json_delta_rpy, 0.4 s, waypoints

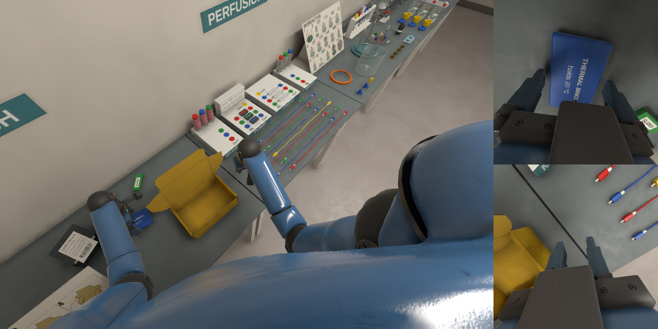R 515 -160 902, 25 0 -97, 0 -100 0, 34. L 480 338 804, 0 0 -100, 96 27 0, 94. Base. Camera 94 -23 1668, 49 -17 -86, -33 -94 0

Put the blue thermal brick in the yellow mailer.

{"right": {"position": {"x": 0.1, "y": 0.1, "z": 0.0}}, "left": {"position": {"x": 0.1, "y": 0.0, "z": -8.2}, "rotation": {"roll": 0.1, "pitch": 0.1, "yaw": 0.0}, "grip": 0.81}, "base": {"forward": 0.1, "left": 0.1, "turn_left": 0.0}}
